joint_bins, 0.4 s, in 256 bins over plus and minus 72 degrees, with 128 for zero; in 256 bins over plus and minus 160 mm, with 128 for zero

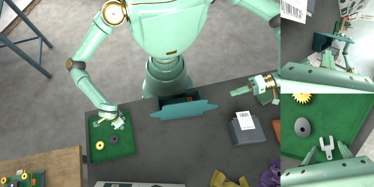R joints 41 57 -44 100 93 -108 124, 457 -374 17, 2 -5 -100, -85 -53 1, 67. L joints 48 56 -45 92 150 -81 32, 479 201 155, -2 -91 -42, -3 -42 91, 0. Torso joints 295. Base. Camera 737 -169 941, -42 -5 -91, 18 97 -14

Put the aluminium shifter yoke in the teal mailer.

128 128 128 128 129 127 128 126 128 128 128 128 128 128 128 0 128 128 128 128
